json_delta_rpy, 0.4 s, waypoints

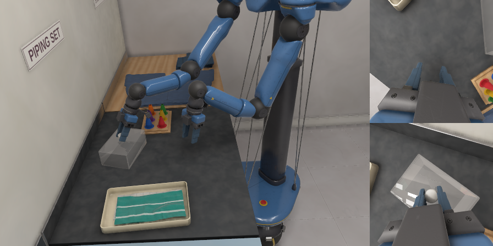R 778 -86 902, 49 0 -87, 0 -100 0, 30. L 538 120 917, 20 -4 -98, 22 -97 8, 46. Base. Camera 1080 1098 1692, -40 -75 -53, -86 51 -6

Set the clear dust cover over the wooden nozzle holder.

{"right": {"position": {"x": -21.2, "y": -14.5, "z": 72.7}, "rotation": {"roll": 0.0, "pitch": 0.3, "yaw": -0.5}, "grip": 0.21}, "left": {"position": {"x": 0.1, "y": 0.4, "z": 0.0}}, "base": {"forward": -0.2, "left": 0.9, "turn_left": 0.1}}
